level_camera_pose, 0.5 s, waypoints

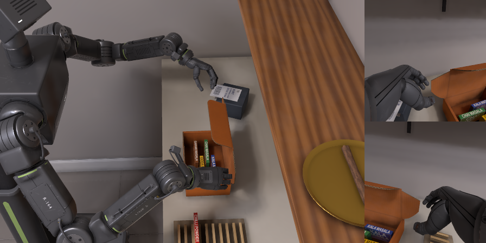R 91 1012 785, 21 81 55, 98 -19 -10, 44, tips 13 11 104, 18 68 105, 4 67 105, -11 68 102, -23 70 92. L 82 1012 1182, 19 76 -62, -98 13 -13, 26, tips 13 -20 104, 18 -59 105, 3 -58 105, -11 -59 102, -23 -60 92. Base. Camera 1230, 0 71 71, 100 1 0
R523753446521581555598481490044t500500500i500500500m500500500r500500500l500500500 L521753545519576438402513487026t500500500i500500500m500500500r500500500l500500500 B500500500

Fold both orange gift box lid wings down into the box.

R536752447504568573599489505044i500499500 L531752545511568428401510495026
